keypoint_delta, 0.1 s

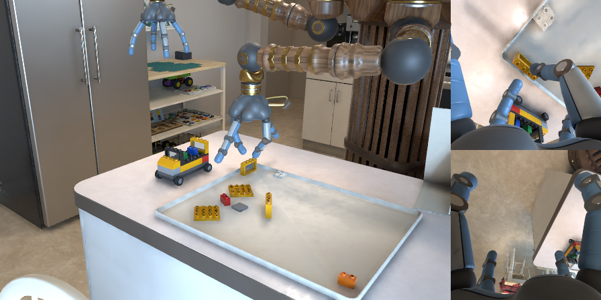R -255 206 1682, 0 100 0, 37 0 -93, 195, tips 0 -110 179, 109 0 179, 0 109 179, -109 0 179. L 77 448 1209, 0 100 0, 76 0 -65, 26, tips 0 23 179, 143 0 160, 0 -22 179, -143 0 160. Base. Camera 1439, 0 35 94, 100 -1 0

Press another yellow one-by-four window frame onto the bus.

R500500500r500500500 L500516499503500498497500504i503500497m500500500r496500496 B500500500
